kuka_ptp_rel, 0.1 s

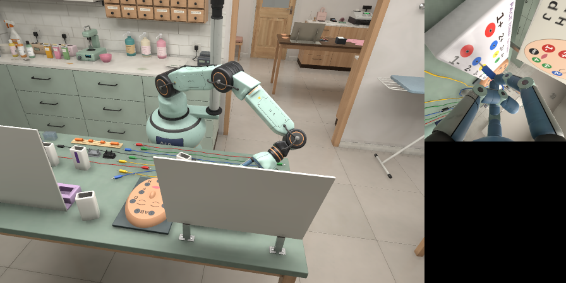R joints -56 61 59 -55 91 129, 459 369 117, 43 -71 -55, 34 -44 83, 12, tips 0 28 102, 6 3 143, -7 2 143. Torso joints 284. Base. Camera 1192 330 755, -84 -8 -54, -12 99 4

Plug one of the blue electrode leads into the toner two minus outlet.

PTP_REL {A1 0.11, A2 -0.14, A3 0.75, A4 -0.05, A5 -0.43, A6 0.44}
GRIP(0.0)
